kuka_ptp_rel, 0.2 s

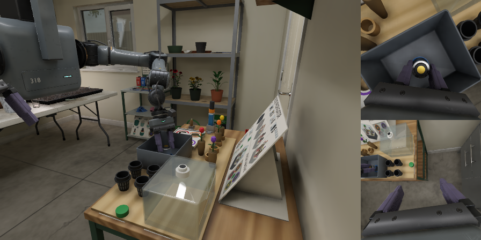R joints 34 94 -11 141 -75 7 -43, 382 -334 286, 44 21 -87, 16 -98 -15, 94. L joints 83 39 -98 106 -59 -18 -68, 514 115 66, 29 -23 -93, -63 -77 0, 42. Torso joints 550. Base. Camera 850 -554 436, -36 88 -32, 93 38 0

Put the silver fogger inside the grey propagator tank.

R: PTP_REL {A1 0.04, A2 0.14, A3 -0.11, A4 0.02, A5 0.13, A6 0.04, A7 -0.01}
L: PTP_REL {A1 -0.15, A2 -0.07, A3 -0.07, A4 -0.10, A5 0.17, A6 -0.10, A7 -0.10}
L: GRIP(33.0)
